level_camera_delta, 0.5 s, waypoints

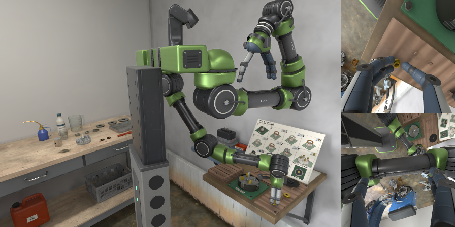R 312 89 782, 0 100 0, 93 0 36, 126, tips 0 -75 146, 12 74 147, -12 74 147. L 485 705 882, -1 100 -2, 44 2 90, 15, tips 0 16 145, 12 -15 146, -12 -16 146. Base. Camera 1576, -1 27 96, 100 4 0

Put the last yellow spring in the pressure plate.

R500500500500500500500 L500500500500500500485t500493500i500509500m500507500 B500500500
